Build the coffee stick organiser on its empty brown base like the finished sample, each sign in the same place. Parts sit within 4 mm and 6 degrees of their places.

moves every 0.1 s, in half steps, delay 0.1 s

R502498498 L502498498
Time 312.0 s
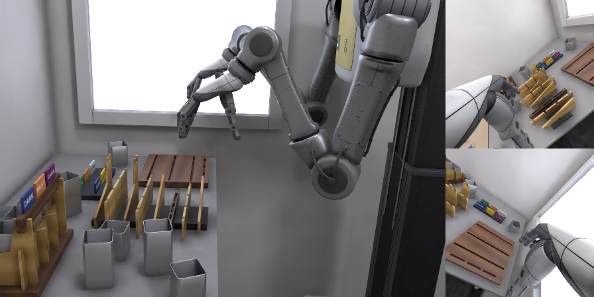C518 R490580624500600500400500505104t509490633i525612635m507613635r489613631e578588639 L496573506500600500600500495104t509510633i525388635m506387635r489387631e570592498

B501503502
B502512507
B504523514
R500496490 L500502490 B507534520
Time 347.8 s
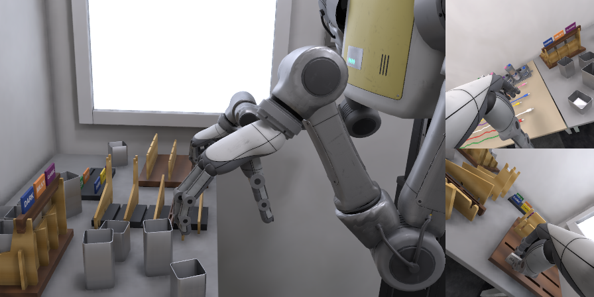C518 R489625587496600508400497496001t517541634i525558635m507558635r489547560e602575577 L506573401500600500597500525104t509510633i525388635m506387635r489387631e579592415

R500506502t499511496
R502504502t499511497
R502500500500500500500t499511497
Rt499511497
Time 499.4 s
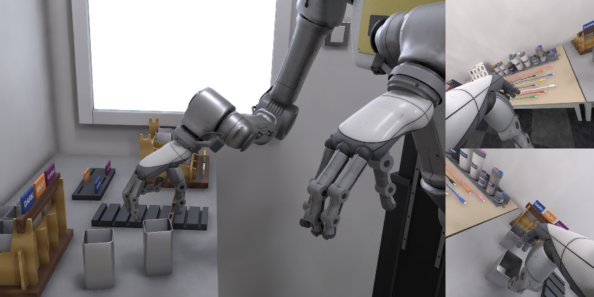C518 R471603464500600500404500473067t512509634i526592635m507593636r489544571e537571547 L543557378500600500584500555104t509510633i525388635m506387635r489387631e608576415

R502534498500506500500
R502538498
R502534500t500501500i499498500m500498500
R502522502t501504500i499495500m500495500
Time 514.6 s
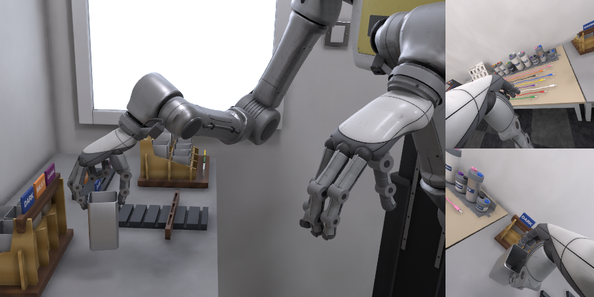C518 R445594461500600499402499480052t513516634i526584635m507584635r489545561e523570531 L543557378500600501584500555104t509510633i525388635m506387635r489387631e608576415

R510450594502502500500t501523496r500501499e504488568
R510458596502504500500t501523496e512488568
R510464598t501523496
R512468600500504498500t501523496
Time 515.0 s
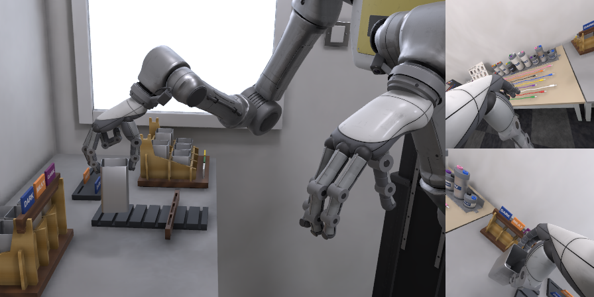C518 R446584482499600500402499482052t513516634i526584635m507584636r489546560e525568545 L543557378500600500584500555104t509510633i525388635m506387635r489387631e607576415

R512472602500504498500t501523496
R510476602502504500500t501523496
R510478602502504500500t501523496
R512478600500504500500t502523496
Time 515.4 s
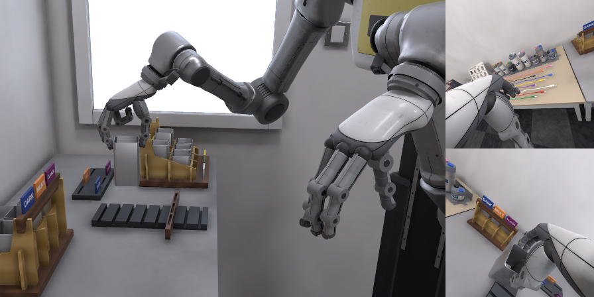C518 R448579504500600500401500485052t513516634i526584635m507584636r489546560e532564561 L543557378500600500584500555104t509510633i525388635m506387635r489387631e607576415

R512476600500504500500t502523496
R512476600502504500500t502523496
R512476602502504500500t502523496
R512478602502504500500t502523496
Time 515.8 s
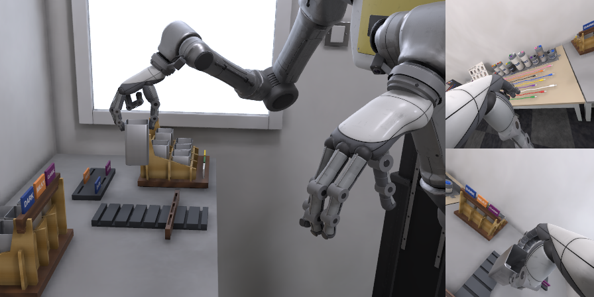C518 R450574527500600500401500487052t513516634i526584635m507584636r489546560e540558575 L543557378500600500584500555104t509510633i525388635m506387635r489387631e607576415

R510478600500504500500t502523496
R512478600500506500500t502523496
R512478602t502523496
R512480602502504500500t502523496
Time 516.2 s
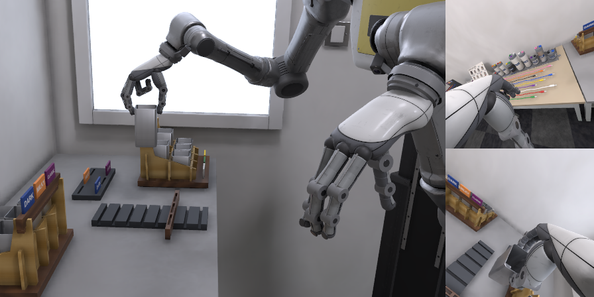C518 R451570550500600499400500491052t513516634i526584635m507584636r489546560e550551587 L543557378500600500584500555104t509510633i525388635m506387635r489387631e607576415

R512482600508504502500t502523496
R512486600514504502500t502523496
R512492598516504500500t502523496
R512500598516504500500t502523496
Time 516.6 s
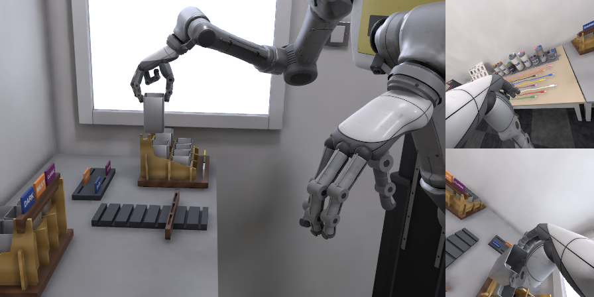C518 R453567573499600506400500493052t513516634i526584635m507584636r489546560e558543596 L543557378500600500584500555104t509510633i525388635m506387635r489387631e607576415

R510512596518504502500t502523496
R510528592518504502500t502523496
R510546574514504500500t502523496
R508560552510502500500t502523496
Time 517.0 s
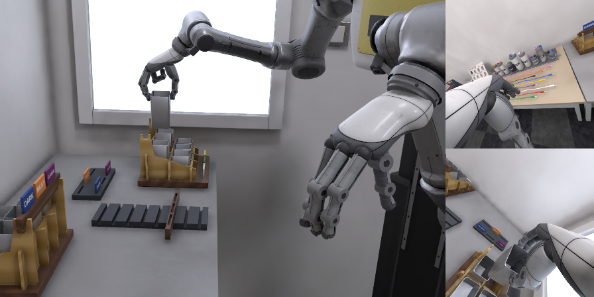C518 R455571594499598517400500496052t513516634i526584635m507584636r489546560e564539599 L543557378500600500584500555104t509510633i525388635m506387635r489387631e607576415

R506560526506502502500t502523496
R506548508t502523496
R504524500t502523496
R504506498t502523496
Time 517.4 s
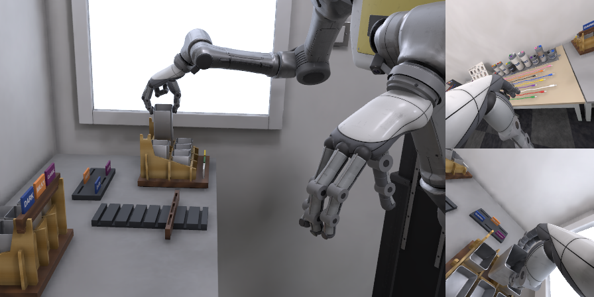C518 R455583600499598521400500497052t513516634i526584635m507584636r489546560e568543596 L543557378500600500584500555104t509510633i525388635m506387635r489387631e607576415

Rt502523496
Rt502523496
Rt502523496
Rt502523496
R502496498t502523496
Rt502523496
R502496498t502523496
Rt502523496
R504496498t502523496
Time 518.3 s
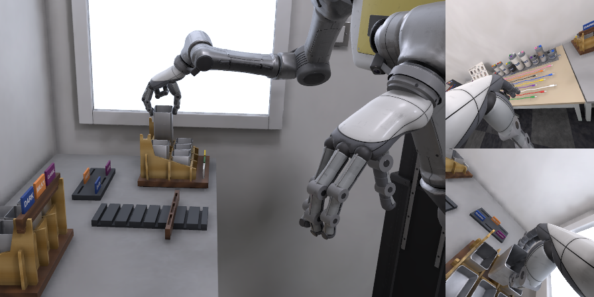C518 R455584599499598521400500497052t513516634i526584635m507584636r489546560e568543596 L543557378500600500584500555104t509510633i525388635m506387635r489387631e607576415

Rt502523496
R502500500502500500500t502523496
R500504500506500500500t502523496
R500508498506502500500t502523496
R500512498t502523496m500488497
